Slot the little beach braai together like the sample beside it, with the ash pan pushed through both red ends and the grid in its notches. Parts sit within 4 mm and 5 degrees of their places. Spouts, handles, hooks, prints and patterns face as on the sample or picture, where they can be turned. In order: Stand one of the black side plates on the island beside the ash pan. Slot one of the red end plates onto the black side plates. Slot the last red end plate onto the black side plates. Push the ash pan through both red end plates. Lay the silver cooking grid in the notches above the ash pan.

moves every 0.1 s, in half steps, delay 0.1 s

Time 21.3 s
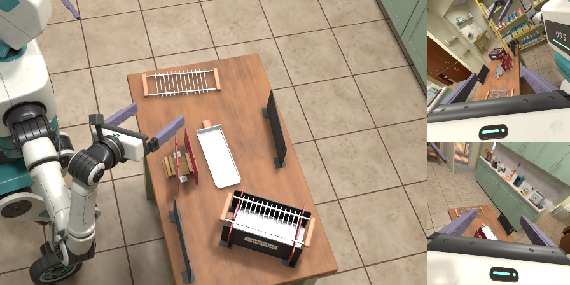C559 R482820458552535578585468457128e434868390 L432842564559530425422543455128e370892632

hold
B500500497
B501500488
B501500475
R499500498 B502500463
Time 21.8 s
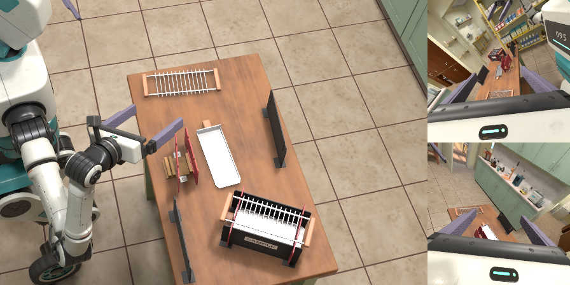C559 R481820455554535576584468455128e432868389 L434842563558530424421543457128e372892631

L501500498 B502500453
R499500498 B503500443
B503500436
B504500430
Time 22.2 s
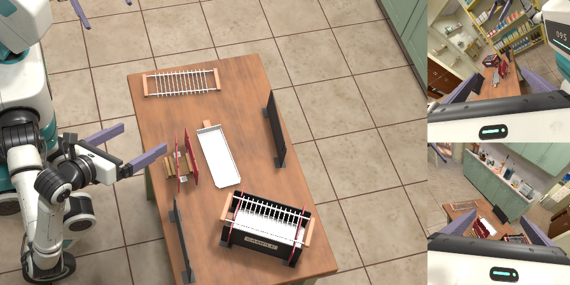C559 R471820435567535565574468441128e410868378 L444842549543530415414543472128e397892628

B504500426
B504499424
R499500498 B504499425
B503500428
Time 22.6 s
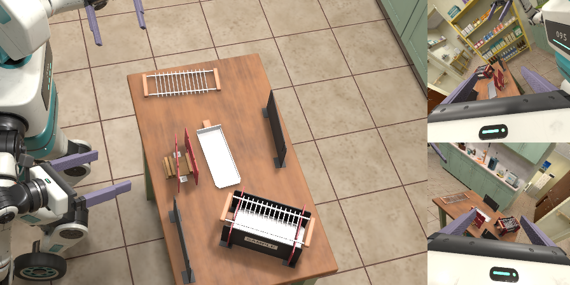C559 R453820412580535548559468425128e381868371 L453842530522530407410543492128e426892617

B503500432
R500500503 B503500439
B503500447
B502500456
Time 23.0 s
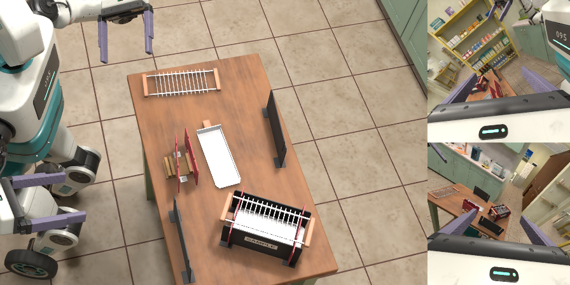C559 R435820397588535532543468416128e356869371 L457842513504530405410543510128e447892604

R502500501 B502500467
B501500479
hold
R503500502 L500500503
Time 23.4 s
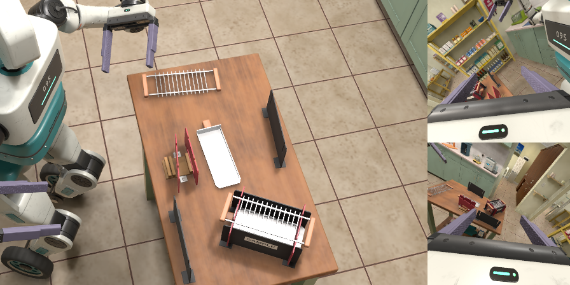C559 R427820393590535526537468413128e347869372 L458842506497530405411543516128e454892598

hold
hold
hold
E501500
E515501
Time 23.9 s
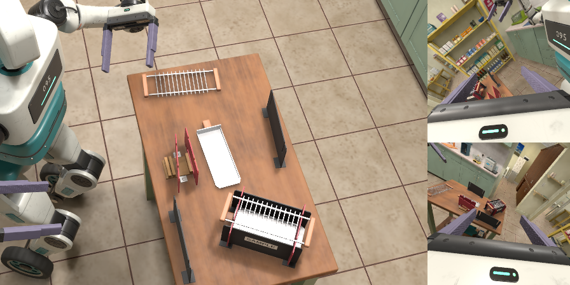C559 R428820393590535526537468413128e347868372 L458842507498530405411543515128e453892598

E543504
E578507
E608509
E626511
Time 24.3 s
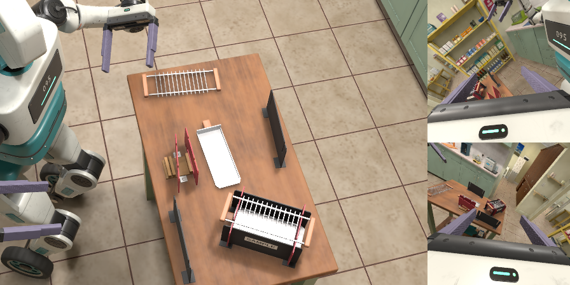C559 R428820393590535526537468413128e347868372 L458842507498530405411543516128e453892598

E628511
E613510
E585507
hold
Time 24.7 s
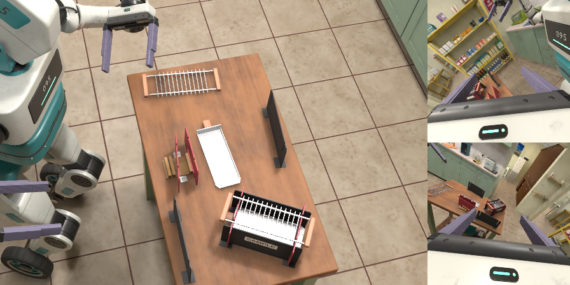C559 R428820393590535526537468413128e347868372 L458842507498530405411543516128e453892598

hold
hold
hold
hold
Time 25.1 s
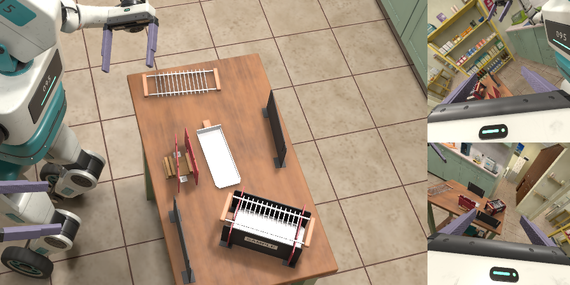C559 R428820393590535526537468413128e347868372 L458842507498530405411543516128e453892598

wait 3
L504498496498500502500
L513492485497500508500
L524488472495500514500
L535484457494498521500
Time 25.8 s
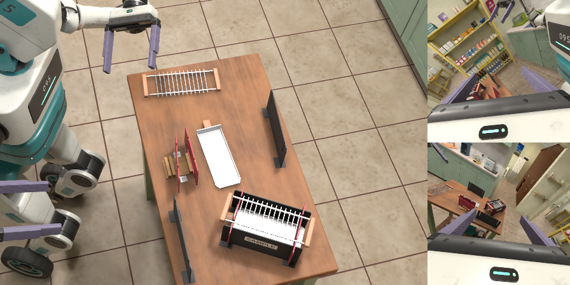C559 R428820393590535526537468413128e347868372 L461840504496527404409538515128e455892596

L544484440494498525500
L552488424494498529500
L557494405496496532500
L558504389499494536500
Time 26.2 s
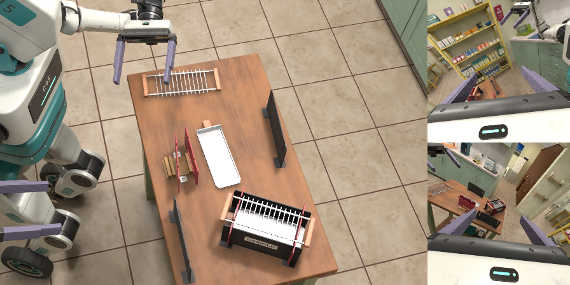C559 R428820393590535526537468413128e347868372 L472838487492523403402518512128e461889585

L556518373505492534500e529474432
L554534361510490529500e529464430
L547548356514486525500e524464426
L541562356518484521500e518462424
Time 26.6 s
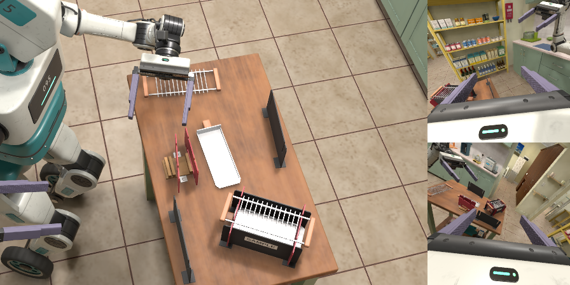C559 R428820393590535526537468413128e347868372 L482843462491527404400496508128e466884572

L536572363521482514500e514456427
L533580375523480506500e509458429
L532582391522480500500e505456433
L531576411520480494500e502458442
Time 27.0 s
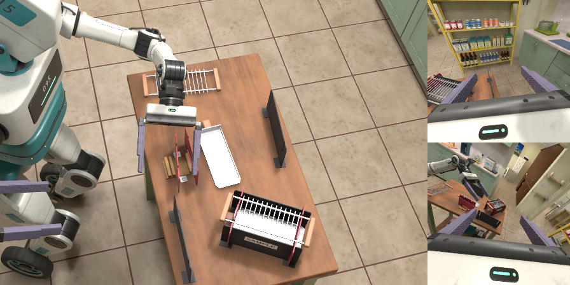C559 R428820393590535526537468413128e347868372 L490862430502543410401487492128e470872552

L531566429517482491500e498462450
L530556446515484489500e494470454
L527544460511486489500e495472466
L522530474509490489500
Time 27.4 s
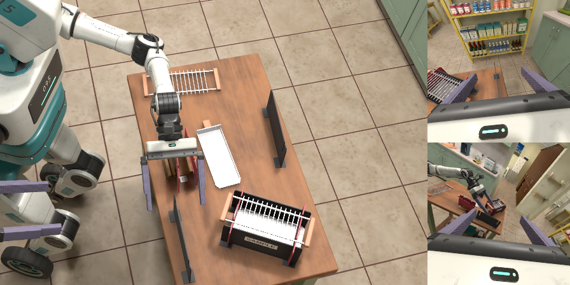C559 R428820393590535526537468413128e347868372 L496874417515553416402496479128e469865542

L515518485505494492500
L508508493
hold
hold
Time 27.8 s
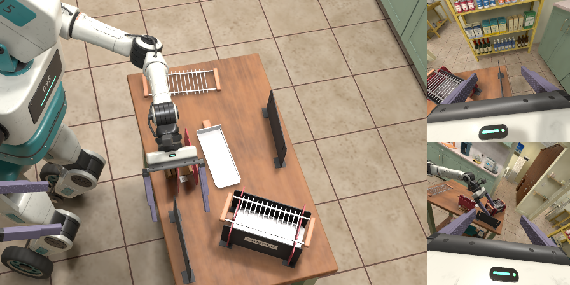C559 R428820393590535526537468413128e347868372 L499877415520554418403500477128e468864540

hold
L500510498502500500460
L500518496502500500460
L502520494500500500460
L502520494
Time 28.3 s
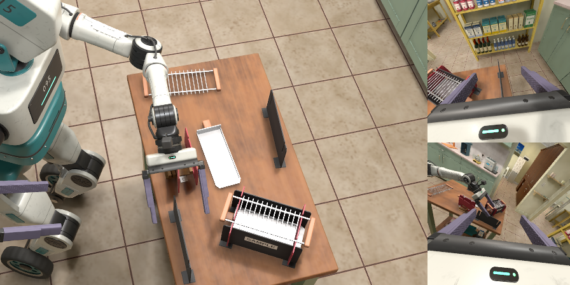C559 R428820393590535526537468413128e347868372 L499880414520555419403500477116e468865539

L502520494500500500460
L502520494500500500460
L502520496500498500465
L502520494
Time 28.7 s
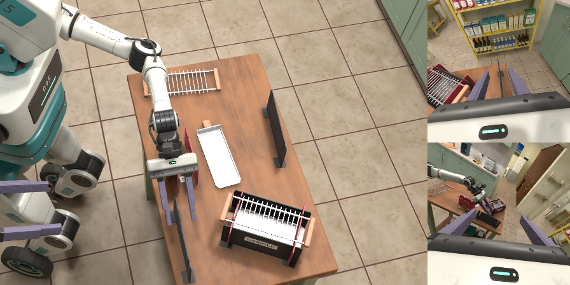C559 R428820393590535526537468413128e347868372 L499884413520555419403500476040e467867538

L501528488
L503540484
L505546482
L506546479
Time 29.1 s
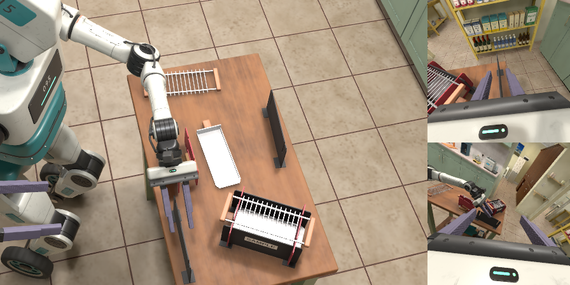C559 R428820393590535526537468413128e347868372 L500892410520555419403500476040e466870536

L505542482
L503534486
L501520492
hold
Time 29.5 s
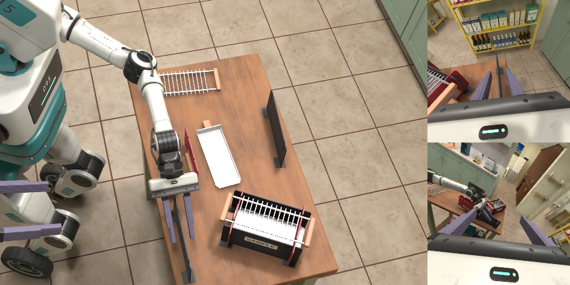C559 R428820393590535526537468413128e347868372 L500899407520555419403500476040e464873532

hold
L500500500500500500460
hold
hold
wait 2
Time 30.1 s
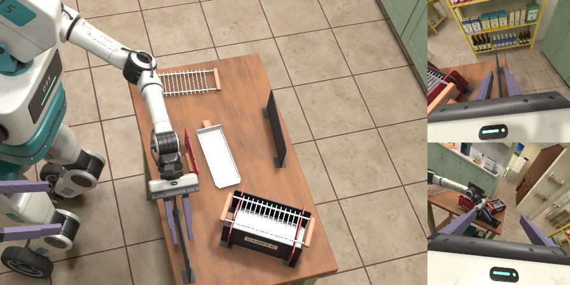C559 R428820393590535526537468413128e347868372 L500900407520555419403500476011e464873532

hold
hold
hold
L502470504
L505440508
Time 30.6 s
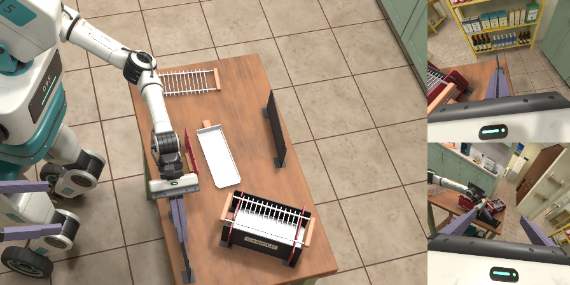C559 R428820393590535526537468413128e347868372 L500899407520555419403500476003e464873533

L507412517500502500500
L512404529
L519402539
L521408544
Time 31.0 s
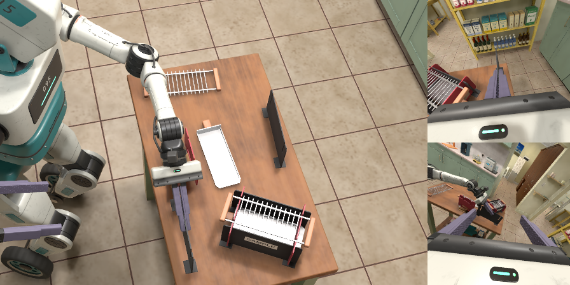C559 R428820393590535526537468413128e347868372 L503881412519555419403500477003e467863536

L526422556498502500500
L533438570
L538460581
L541476587500502498500
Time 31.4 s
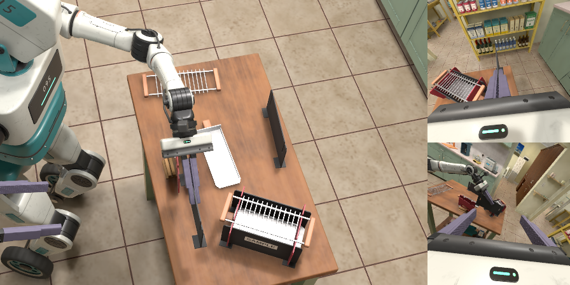C559 R428820393590535526537468413128e347868372 L509866425518555419402500478003e470858546

L543492591
L543496591500502500500
L543498591
L543500591498502500500
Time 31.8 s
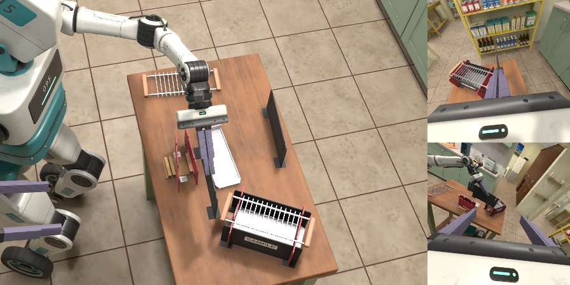C559 R428820393590535526537468413128e347868372 L519864445517555418402500479003e472860560

L543506591498504500500
L543512589
L541522587
L539534583502502500500
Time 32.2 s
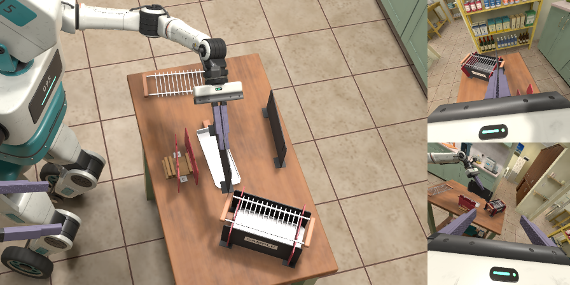C559 R428820393590535526537468413128e347868372 L528867465515555418402500481003e471863572

L536548577
L534558572
L531564570500500500500
L531564568
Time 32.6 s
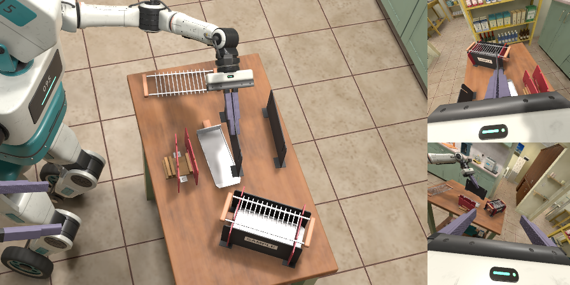C559 R428820393590535526537468413128e347868372 L536878482515555418402500482003e469869580

L529564562500502500500
L524558554
L517548535
L507536517
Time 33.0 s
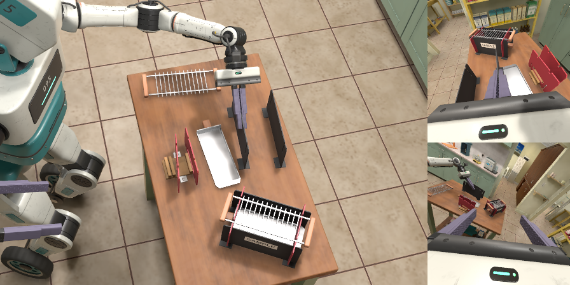C559 R428820393590535526537468413128e347868372 L542892495514555417401500484003e467874583

L502518506
hold
hold
hold
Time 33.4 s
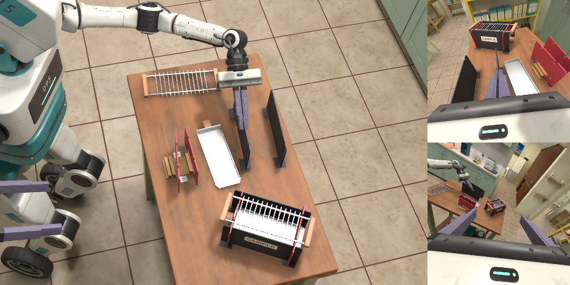C559 R428820393590535526537468413128e347868372 L543896496514555418401500483003e467875583

hold
hold
L498494500
hold
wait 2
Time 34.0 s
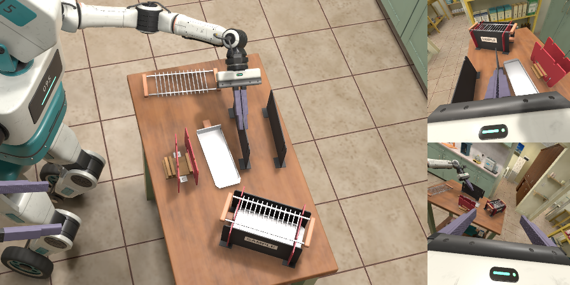C559 R428820393590535526537468413128e347868372 L543896496514555418401500483003e467875583

L500506500
L500516500
L498518500498502500500
L498512500
hold
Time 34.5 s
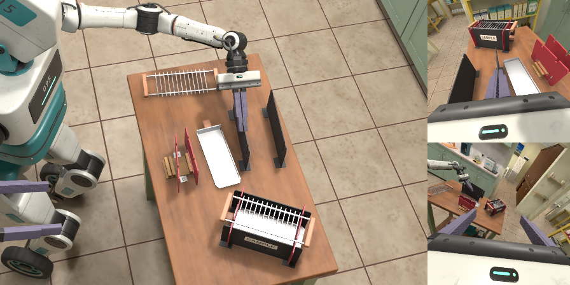C559 R428820393590535526537468413128e347868372 L543899496513554417401500484003e467877583

hold
hold
L500502500500500500523
hold
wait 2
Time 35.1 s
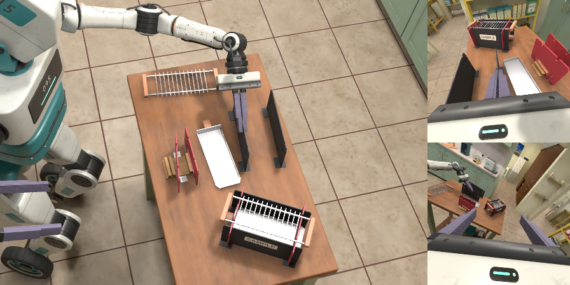C559 R428820393590535526537468413128e347868372 L543900496513554417401500484008e467877583

hold
hold
L498486502
L498458506
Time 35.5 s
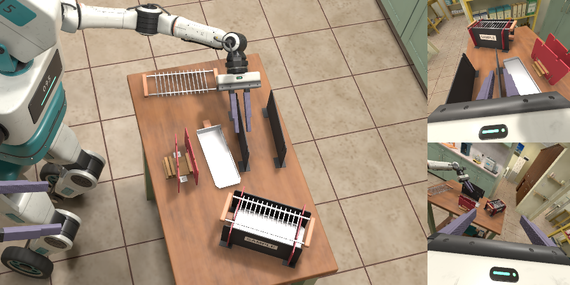C559 R428820393590535526537468413128e347868372 L543900496513554417401500484026e467876583

L486440505
L467442494502500500500
L442458480502502500500
L419476464502504500500
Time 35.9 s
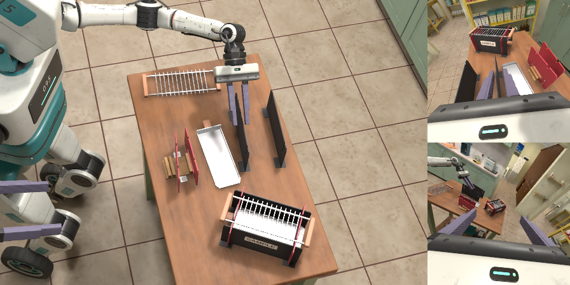C559 R428820393590535526537468413128e347868372 L538888495513555418401500484026e466873588

L406490455
L400492452502504502500
L400492454
L402492453502504502500
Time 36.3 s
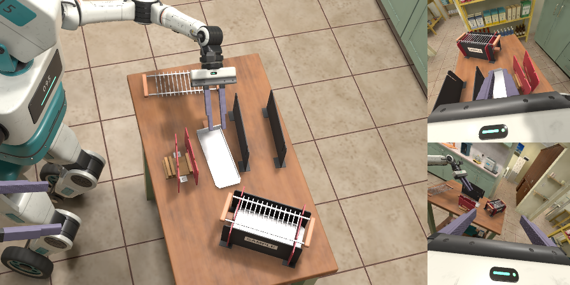C559 R428820393590535526537468413128e347868372 L517885486512556418401500486026e463875594

L404494453502506500500
L408494455502506500500
L431506461
L463522469
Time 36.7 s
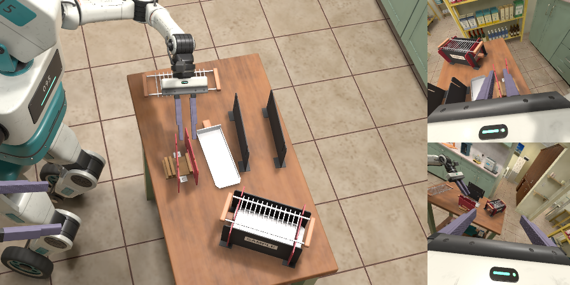C559 R428820393590535526537468413128e347868372 L497884476509558419401501489026e463875593

L487526481
L497512492
hold
hold
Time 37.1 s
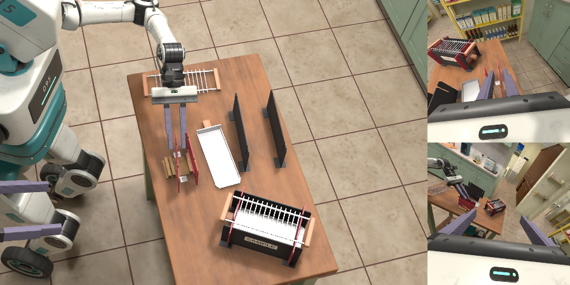C559 R428820393590535526537468413128e347868372 L494888472509558419401500489026e463877592

hold
hold
hold
L502502502
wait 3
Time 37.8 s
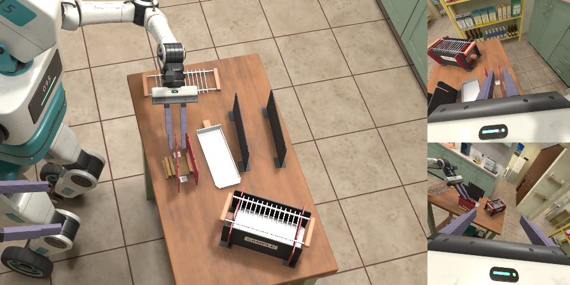C559 R428820393590535526537468413128e347868372 L494888473509558419401500489026e463877592

L501520492
L503540482
L502548478
L500546478
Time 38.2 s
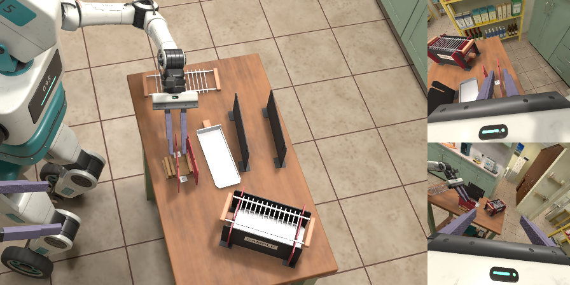C559 R428820393590535526537468413128e347868372 L494895469509558419401500490026e463881590

L501540482
L501532486
L501516492
L502504498
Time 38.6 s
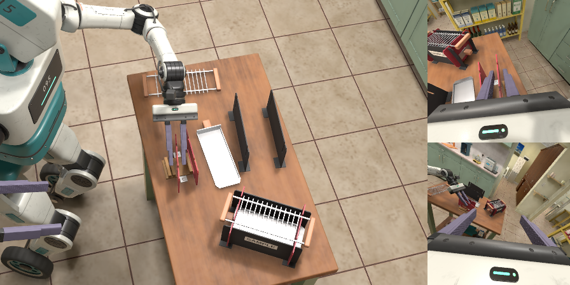C559 R428820393590535526537468413128e347868372 L495902466509558419401500489026e462884588

hold
L500500502500500500474
hold
hold
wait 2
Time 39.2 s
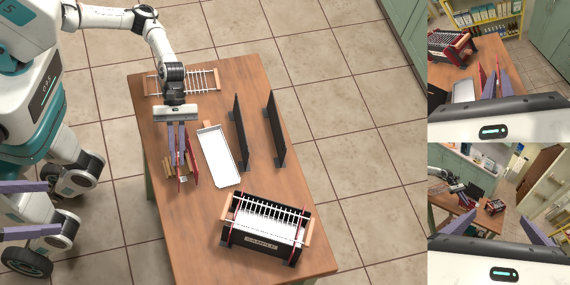C559 R428820393590535526537468413128e347868372 L495902466509558419401500489002e462884588

hold
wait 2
L502472500
L504444500500498500500
L516420501500488500500
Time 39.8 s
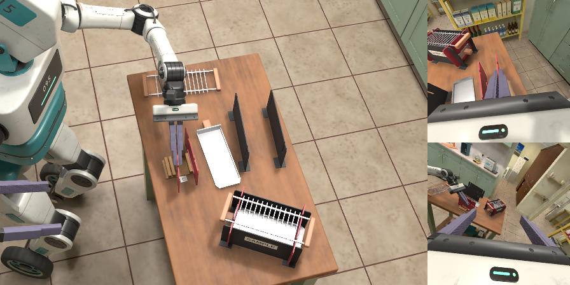C559 R428820393590535526537468413128e347868372 L495898467509558419401500489003e464881588

L530414504500478500500
L545408507498472500500
L553406508498468500500
L555406508500466498500
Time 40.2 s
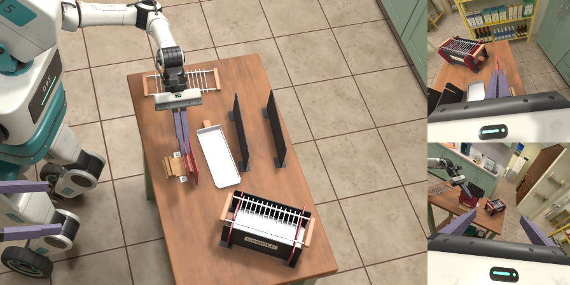C559 R428820393590535526537468413128e347868372 L503880468522558422404499472003e468871585

L555410508500464498500
L555422510498464500500
L557436512498464500500
L557454512500464500500
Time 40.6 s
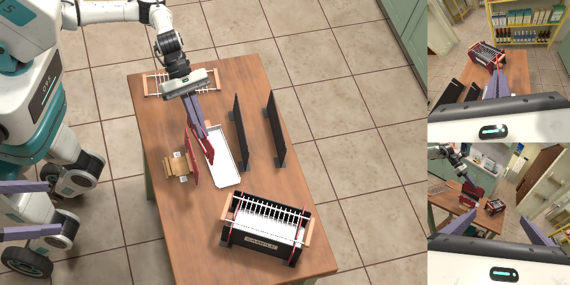C559 R428820393590535526537468413128e347868372 L515861470542558431415499447003e471859578

L555468510500464498500
L553482512500464498500
L553492512500464500500
L553496512500464500500
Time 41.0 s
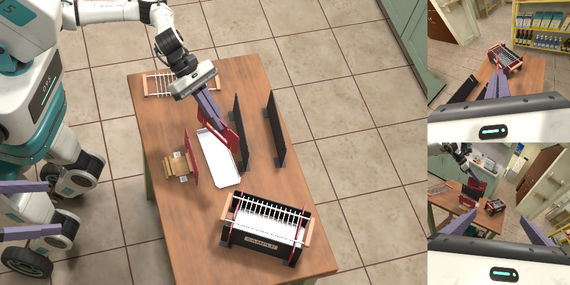C559 R428820393590535526537468413128e347868372 L527856472560558445433500426003e472853572

L553498514500464500500
L553500514500464498500
L551504514500464498500
L549508514500464500500
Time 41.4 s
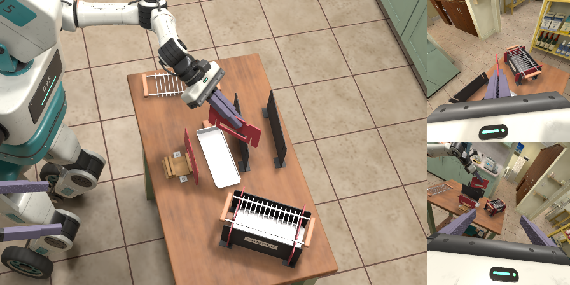C559 R428820393590535526537468413128e347868372 L539856475573558464456500410003e472850563

L549512514500466500500
L549520514500466500500
L549524514500464498500
L547528514500464498500
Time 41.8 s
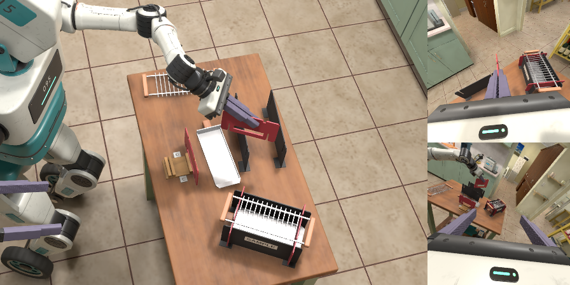C559 R428820393590535526537468413128e347868372 L551860478580559485481500402003e471848552

L547532512500466500500
L545532513500466500500e481482429
L539530511500470500500e477478430
L525526508500480498500e482488451
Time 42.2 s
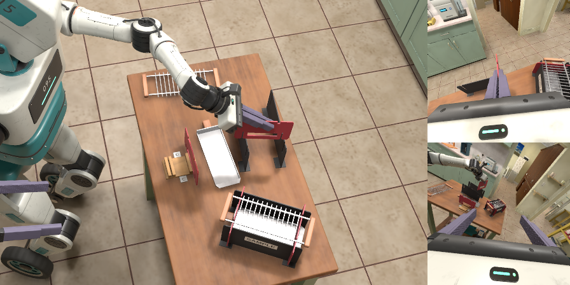C559 R428820393590535526537468413128e347868372 L561867481581558507508500400003e467845536

L512530505500488498500
L506520504
hold
hold
